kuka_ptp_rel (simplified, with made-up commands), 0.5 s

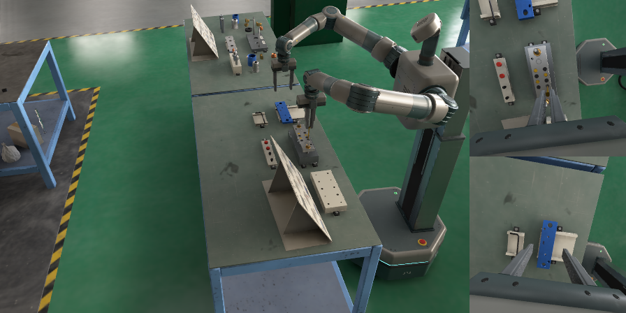R joints 117 49 -119 93 -73 81 -55, 635 -361 163, 0 0 -100, -100 -6 0, 76. L joints 113 18 -109 100 -70 76 -12, 575 27 172, 0 0 -100, -100 -4 0, 11. Torso joints 681. Base. Camera 1010 1671 1360, -3 -78 -63, -100 8 -5

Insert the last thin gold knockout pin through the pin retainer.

L: PTP_REL {A1 -2.49, A2 -0.42, A3 -1.79, A4 0.72, A5 -2.82, A6 -2.64, A7 1.17}
L: GRIP(0.0)
